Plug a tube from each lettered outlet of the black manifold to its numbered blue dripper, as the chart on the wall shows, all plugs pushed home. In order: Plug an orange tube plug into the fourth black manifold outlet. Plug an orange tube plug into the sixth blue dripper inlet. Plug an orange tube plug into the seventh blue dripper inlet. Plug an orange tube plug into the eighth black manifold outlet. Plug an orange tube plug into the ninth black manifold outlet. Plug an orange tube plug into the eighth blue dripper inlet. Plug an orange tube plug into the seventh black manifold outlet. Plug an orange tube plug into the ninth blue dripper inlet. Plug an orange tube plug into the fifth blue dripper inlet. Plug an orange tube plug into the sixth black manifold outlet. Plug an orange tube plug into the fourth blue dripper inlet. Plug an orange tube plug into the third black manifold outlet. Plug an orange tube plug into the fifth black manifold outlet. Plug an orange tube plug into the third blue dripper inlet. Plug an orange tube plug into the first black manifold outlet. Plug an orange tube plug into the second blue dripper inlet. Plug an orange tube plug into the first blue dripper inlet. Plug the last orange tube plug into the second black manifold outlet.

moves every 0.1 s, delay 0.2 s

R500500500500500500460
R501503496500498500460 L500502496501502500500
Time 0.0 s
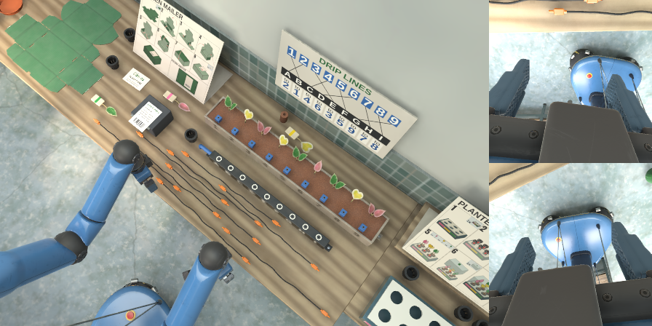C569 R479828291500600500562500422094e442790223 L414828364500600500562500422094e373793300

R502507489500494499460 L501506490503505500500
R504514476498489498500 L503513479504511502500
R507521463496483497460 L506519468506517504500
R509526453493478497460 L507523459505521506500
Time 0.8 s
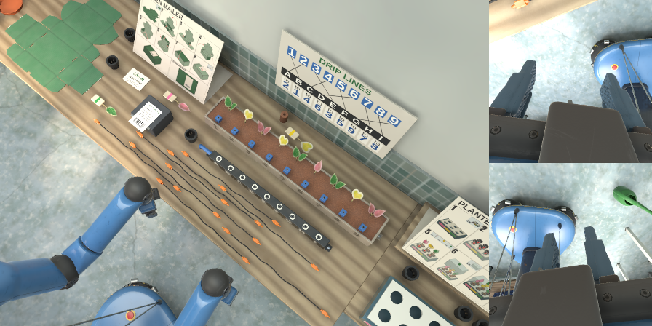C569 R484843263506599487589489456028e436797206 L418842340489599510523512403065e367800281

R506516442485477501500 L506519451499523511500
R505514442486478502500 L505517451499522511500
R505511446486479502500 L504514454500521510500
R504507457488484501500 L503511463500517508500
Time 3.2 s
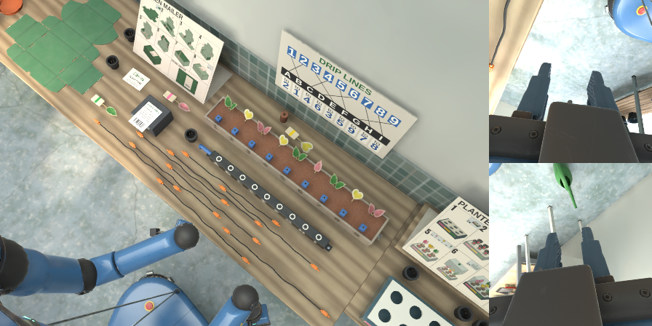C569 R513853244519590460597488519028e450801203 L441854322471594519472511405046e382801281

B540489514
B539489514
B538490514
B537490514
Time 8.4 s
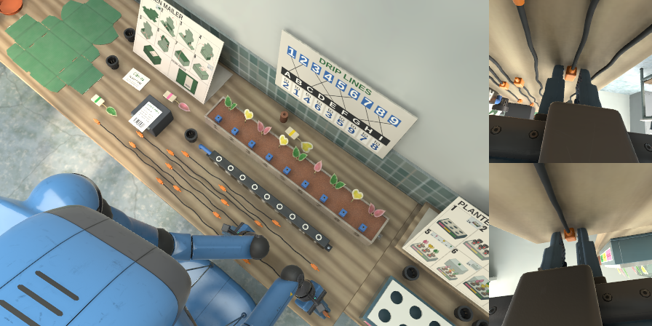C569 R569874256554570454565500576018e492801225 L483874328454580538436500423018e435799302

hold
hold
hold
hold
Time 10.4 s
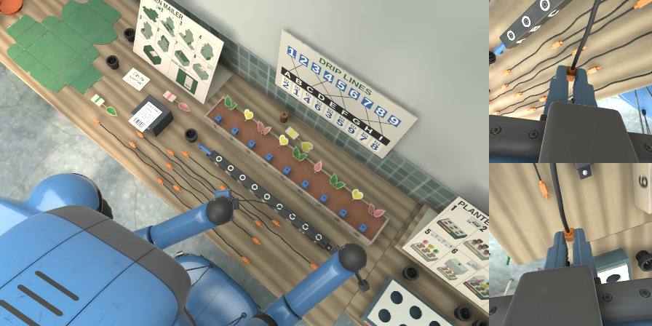C569 R575833300500599513575492565011e515799246 L486833348510591540520538410011e407801299

R491493558515502514500 L516499520506484479500
R488498560514502513500 L518506519506484479500
R484504561513502513500 L520514518506483479500
R482511561513501513500 L521522517505483480500
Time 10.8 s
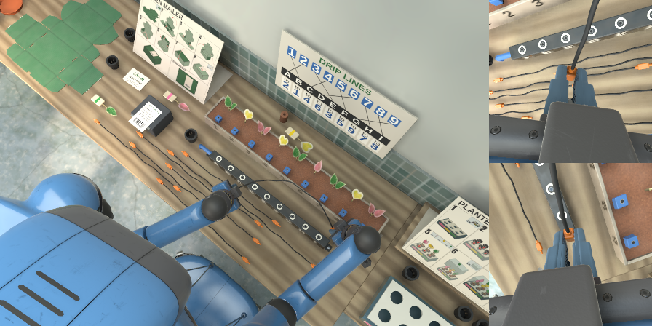C569 R572829322482593531578494563011e522796253 L492832356524583551550535420011e406801298

R481518559512501512500 L522529515505484480500
R480522556511502510500 L522533513504485480500
R479525550510502509500 L521535511502487480500
R481525543509502508500 L518535508501489482500
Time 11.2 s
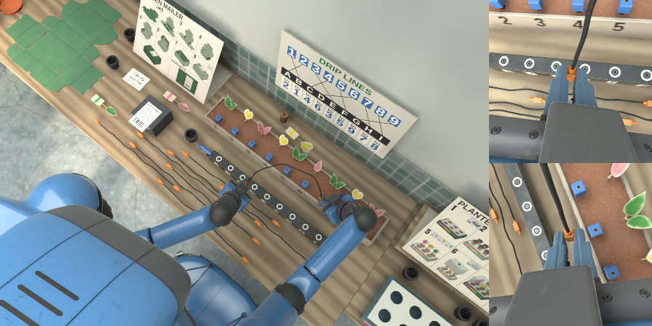C569 R564835349466581547579498561011e528791263 L501842364532569564577520439011e406801299

R486520530506501505500 L513527504501492487500
R491514517504501503500 L508518502501495492500
R495508507 L504508501500498496500
L501502499
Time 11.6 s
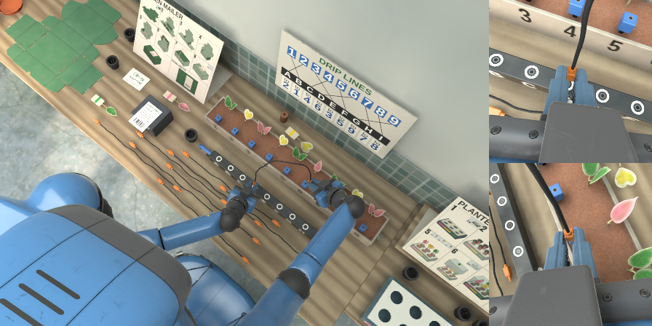C569 R558843365459571557580499560011e531785272 L508855367537560571588502452011e412802301

hold
hold
hold
hold
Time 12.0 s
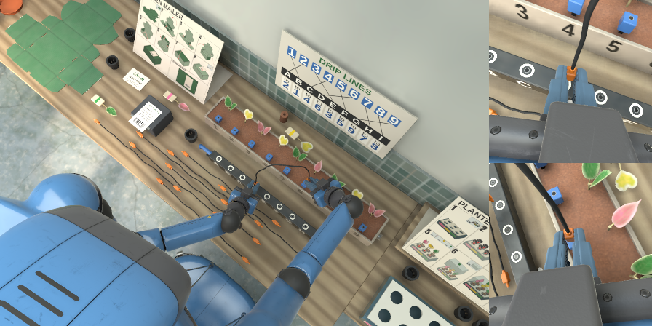C569 R557845366459570558581499559011e531785273 L509856367538559571588500453011e413802301

R499503502 L499503501500499500500
R497506503499499501500 L498506502
R498506502 L498506501
R500506500 L499506500
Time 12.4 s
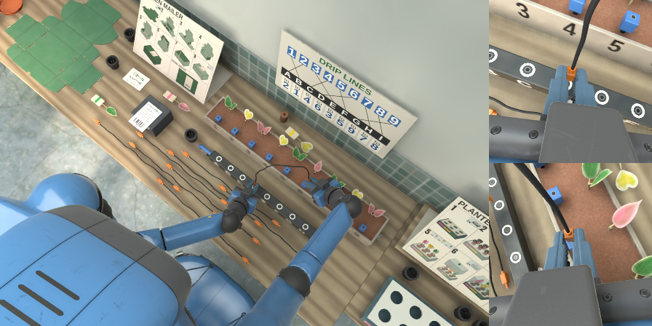C569 R556846367458570557580500559011e532784274 L509858368537559572589500454011e413802301

R500506499 L500507500
R500507500 L500507500
R500507500 L500507500
R500507500 L500507500
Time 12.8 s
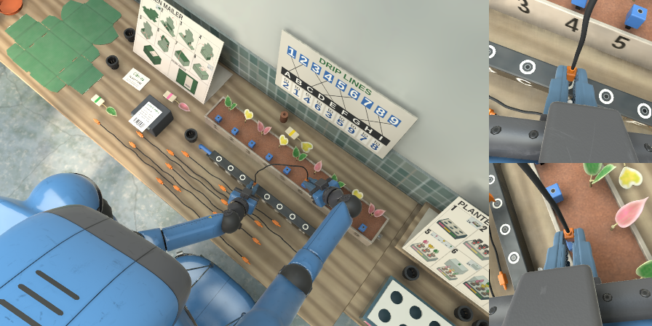C569 R556849367457571557580501560011e533783275 L508861368537559572589500454011e414802301

R500509500 L500509500
R499512500 L500511500
R499515500 L500514500
R499516500 L500516500
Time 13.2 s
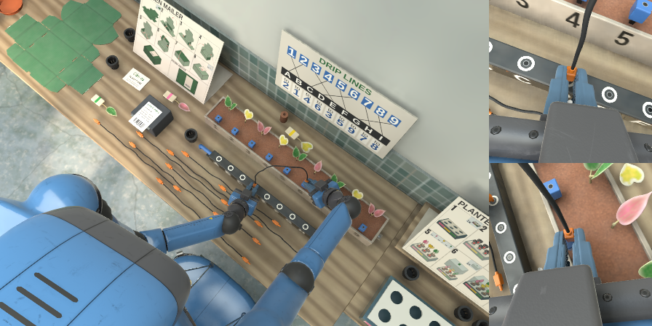C569 R556851367457570557580500560011e534781276 L508863368537558572589500454011e415802302

R499515500 L500515501
R499511500 L500510501
R499506500 L500505501
R499500500 L500500501
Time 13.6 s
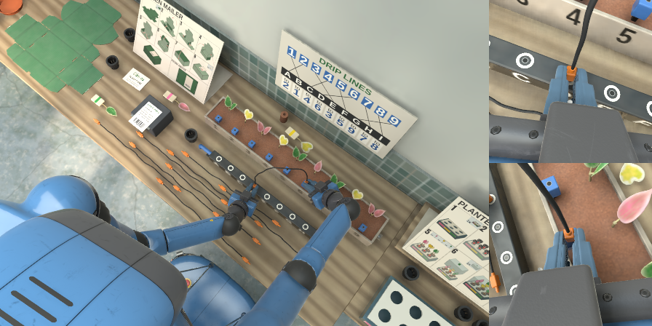C569 R556853367457569558580500559011e535779278 L508865368538557573589499454011e416801302

R499499500 L500499501
hold
L500498500
hold
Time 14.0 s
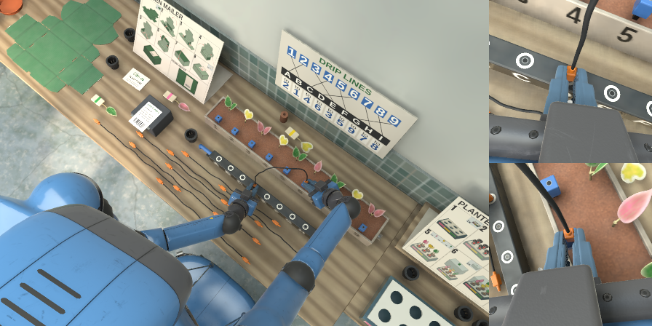C569 R556853367457570557580501560011e534781277 L508865368537559571589500454011e415802302

hold
R499499499500500500517 L500499500501500500517
hold
hold
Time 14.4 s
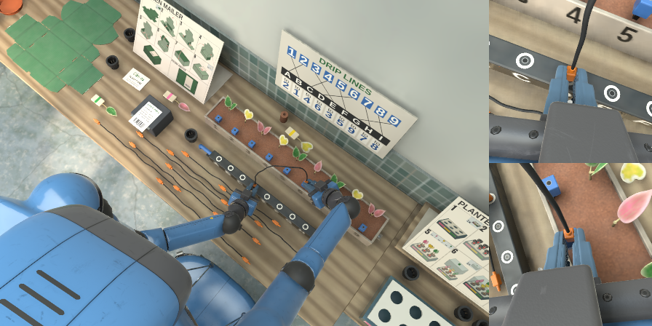C569 R556853367458571557580500560011e534781277 L508865368537560571589500454011e415802302

hold
R500500500
L499500500
R501499500 L499499499
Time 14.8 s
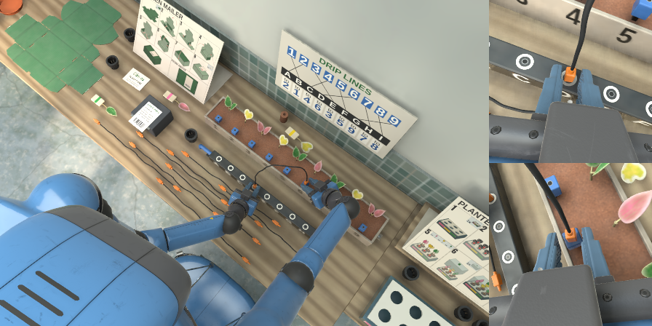C569 R556853367458571557580500560028e533782276 L509864368537559572589500454027e416802302

R503495496 L497496495
R506490492 L495492490499500500500
R509484485499500499500 L491487484497498499500
R510478478496499497500 L488482479495496498500
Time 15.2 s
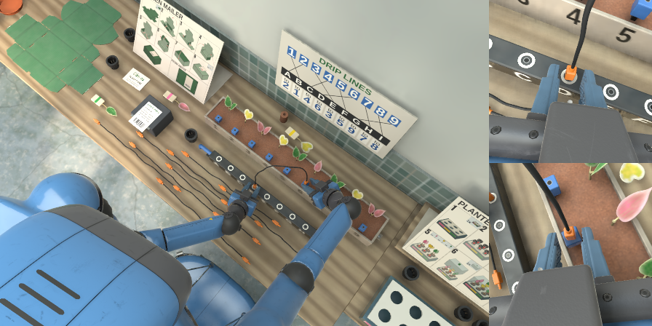C569 R558851365458571557580500559028e533783275 L507863366537559571589500454028e413802301

R510477473492498494500 L486483480489493498500
R507479470489497491500 L486485484483489497500
R504483468487496488500 L487488488480487496500
R502486466486496487500 L487491490478486495500
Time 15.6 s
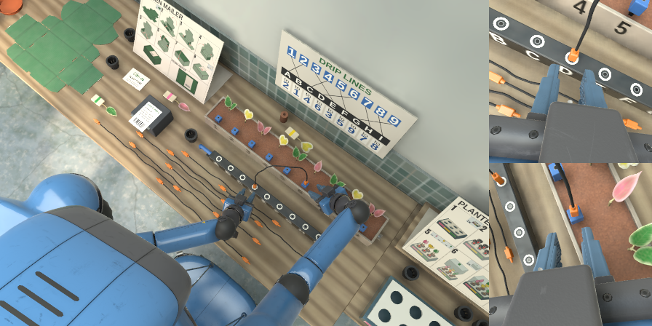C569 R562841354463580548579500561028e529788267 L502855357532569565593490465028e406801299

R499488465486497486500 L487493493477485495500
R497490464485497486500 L486494494476485496500
R495494463485497486500 L486495496476485496500
R494497463486497485500 L486497497477485495518
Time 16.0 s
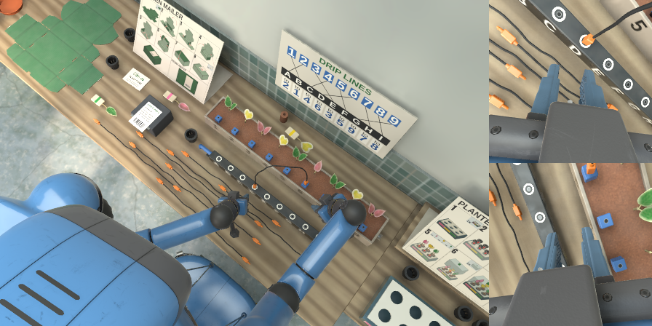C569 R562835339480594528576497565028e522793262 L496852354526586544597475492028e406801298

R493500463485497485500 L486500499477485495500
R492502465485497485500 L485502500477485496500
R491506467485497485500 L486505501477486496500
R490510469485497486500 L487508502477486496500
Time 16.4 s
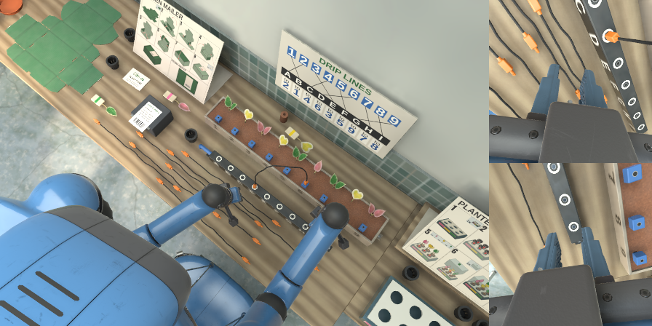C569 R559835324498600509573495569028e516796257 L490852353525595520594471520033e408801298

R490513471485497486500 L488509504477485495500
R491515474485497486500 L489511504477485495500
R492517477484498486500 L490514503477486496500
R493519480484498486500 L491516503477486496500
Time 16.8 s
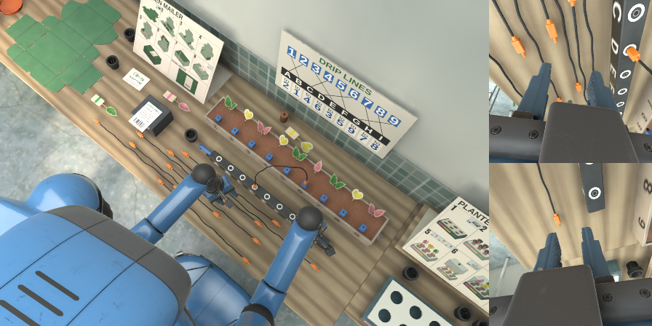C569 R555839311520597488568495573028e507799250 L484855354531595492584477549046e412802299

R493521484485498487500 L493517503478486496500
R494520488487498488500 L495516503480487496500
R496515493490498491500 L496512502485491497500
R498509496494499495500 L498508502491494498500
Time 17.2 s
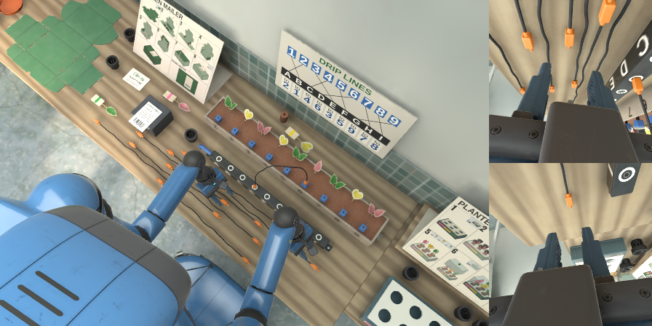C569 R552849302542584465565499576028e502800247 L481863356543584466568495573046e417801306

R499504498 L499504500496497499500
R500501499499500499500
R500500499
hold
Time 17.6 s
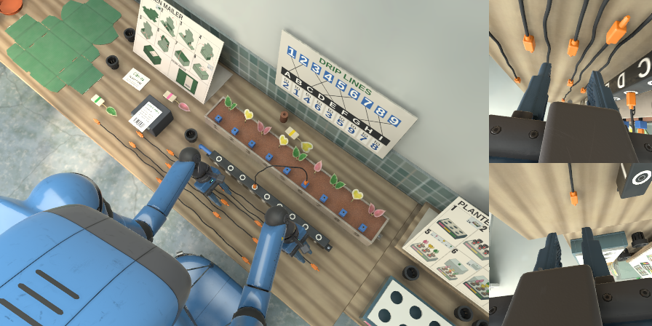C569 R551852301546580461564500576028e502800247 L480865356546580461564501577046e418801309

L500501501500500500472
L500507500498500497500
L500514500496500494500
L499517499494500493500
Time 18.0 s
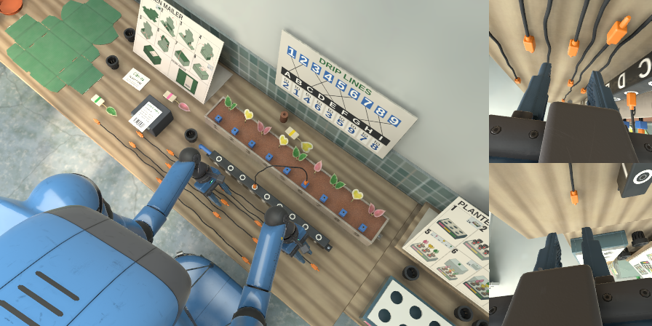C569 R551851301546579461564500576028e502800248 L480867356548578460564500577046e418801309

L499516499495500494500
L499510500497500496500
hold
L498500498
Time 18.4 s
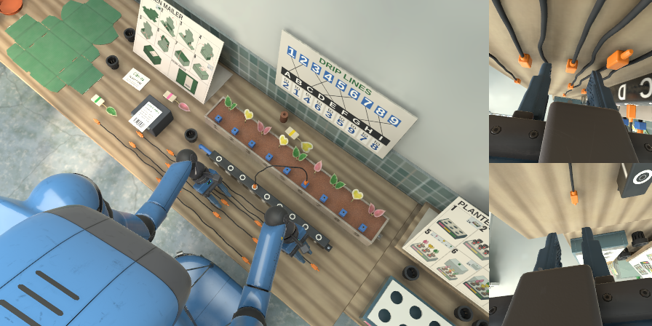C569 R551852301546579461564500576028e502800248 L480873356554571455564500577037e420801313

L497499496
L497500497
L498501498
L499502499
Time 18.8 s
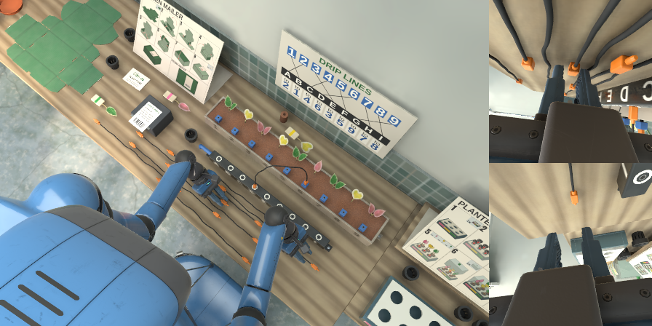C569 R551851301546579461564500576028e502800248 L479873355554571455564500577018e419801313

L500503499
hold
L500501500
L500500500500500500482
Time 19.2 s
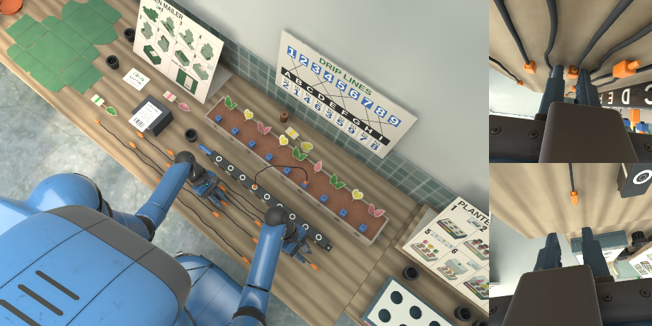C569 R551852301546579461564500576028e502800248 L479874355554571455564500577018e419801313

L500500500
hold
hold
hold
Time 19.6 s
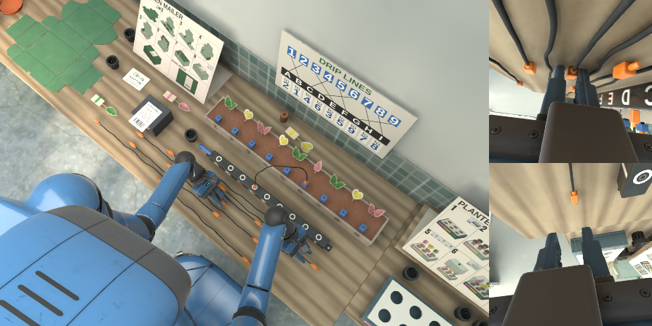C569 R551851301546579461564500576028e502800248 L479874355554571455564500577011e419801313

hold
hold
hold
L502497498
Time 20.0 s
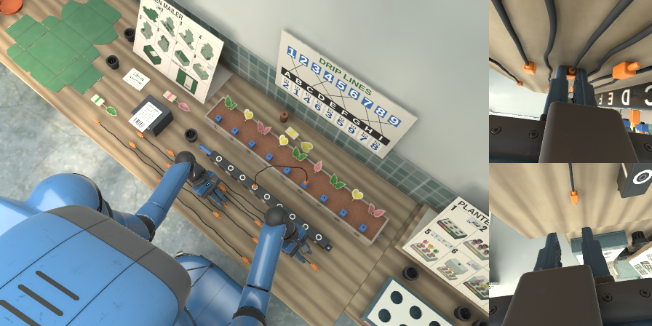C569 R551852301546579461564500576028e502800248 L479874355554571455564500577011e419801313

L506494495
L514493488
L522492482
L530494475
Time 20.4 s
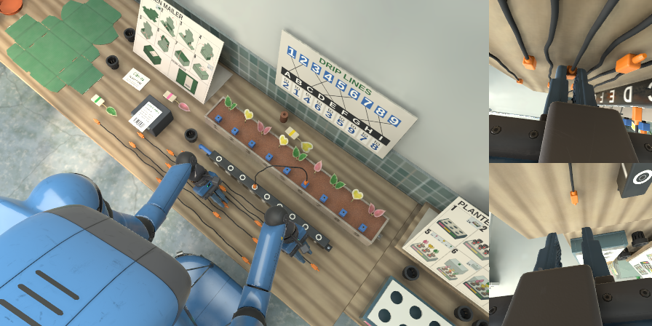C569 R551852301546579461564500576028e502800248 L481873353554571455564500577011e419801312

L536497470
L538498468
L539499467
L540500467
